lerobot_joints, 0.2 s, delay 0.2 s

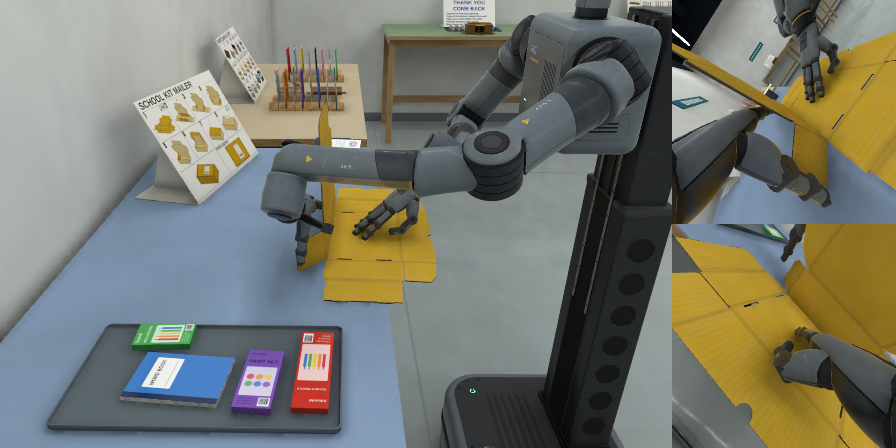R joints 23 35 -71 121 2 -81 70, 398 3 844, -9 -2 -100, 97 22 -10, 53, tips 45 82 85, 34 145 94, 6 159 93, -22 148 92. L joints 53 44 -48 62 120 -72 -99, 636 153 917, 18 -31 -93, 28 93 -26, 96, tips 43 10 121, 33 -141 98, 6 -153 102, -22 -144 97. Torso joints 714. Base. Camera 547 1212 1470, 1 -90 -44, -100 -1 0
{"right_j1.pos": 22.6, "right_j2.pos": 34.7, "right_j3.pos": -71.3, "right_j4.pos": 120.7, "right_j5.pos": 2.4, "right_j6.pos": -80.6, "right_j7.pos": 69.9, "right_grip.pos": 56, "right_thumb_x.pos": 44.5, "right_thumb_y.pos": 82.1, "right_thumb_z.pos": 84.9, "right_index_x.pos": 33.6, "right_index_y.pos": 144.7, "right_index_z.pos": 94.2, "right_middle_x.pos": 5.6, "right_middle_y.pos": 159.4, "right_middle_z.pos": 92.6, "right_ring_x.pos": -22.3, "right_ring_y.pos": 148.1, "right_ring_z.pos": 92.3, "left_j1.pos": 52.9, "left_j2.pos": 44.2, "left_j3.pos": -47.9, "left_j4.pos": 61.9, "left_j5.pos": 120.0, "left_j6.pos": -71.9, "left_j7.pos": -99.4, "left_grip.pos": 100, "left_thumb_x.pos": 42.9, "left_thumb_y.pos": 10.4, "left_thumb_z.pos": 121.3, "left_index_x.pos": 33.1, "left_index_y.pos": -141.5, "left_index_z.pos": 98.3, "left_middle_x.pos": 5.6, "left_middle_y.pos": -152.8, "left_middle_z.pos": 101.9, "left_ring_x.pos": -21.9, "left_ring_y.pos": -144.0, "left_ring_z.pos": 96.6, "t1.pos": 714.1, "forward.pos": 0.0, "left.pos": 0.0, "turn_left.pos": 0.0}

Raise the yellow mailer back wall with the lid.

{"right_j1.pos": 23.5, "right_j2.pos": 33.9, "right_j3.pos": -70.4, "right_j4.pos": 118.9, "right_j5.pos": 8.3, "right_j6.pos": -81.8, "right_j7.pos": 67.9, "right_grip.pos": 40, "right_thumb_x.pos": 44.0, "right_thumb_y.pos": 82.4, "right_thumb_z.pos": 85.6, "right_index_x.pos": 32.5, "right_index_y.pos": 136.1, "right_index_z.pos": 103.6, "right_middle_x.pos": 5.6, "right_middle_y.pos": 150.2, "right_middle_z.pos": 103.9, "right_ring_x.pos": -22.4, "right_ring_y.pos": 150.7, "right_ring_z.pos": 88.5, "left_j1.pos": 52.8, "left_j2.pos": 49.1, "left_j3.pos": -46.9, "left_j4.pos": 58.4, "left_j5.pos": 122.1, "left_j6.pos": -74.7, "left_j7.pos": -96.1, "left_grip.pos": 100, "left_thumb_x.pos": 42.8, "left_thumb_y.pos": 9.5, "left_thumb_z.pos": 121.8, "left_index_x.pos": 33.4, "left_index_y.pos": -143.6, "left_index_z.pos": 95.9, "left_middle_x.pos": 5.6, "left_middle_y.pos": -152.3, "left_middle_z.pos": 101.9, "left_ring_x.pos": -21.4, "left_ring_y.pos": -144.0, "left_ring_z.pos": 96.6, "t1.pos": 713.4, "forward.pos": 0.0, "left.pos": 0.0, "turn_left.pos": 0.0}
